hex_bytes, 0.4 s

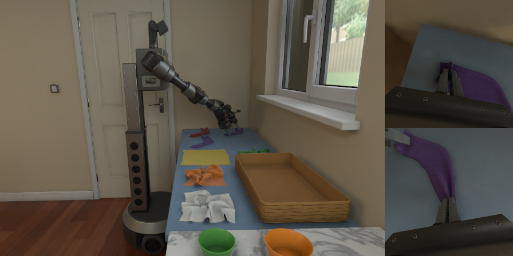R 290 482 1879, 41 87 26, 53 1 -85, 3. L 409 481 2060, 53 85 0, 0 0 -100, 7. Base. Camera 1299, 0 22 98, 100 2 0

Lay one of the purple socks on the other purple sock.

8117FC7DD800800800FFF8108077D6800800800F3A800800800
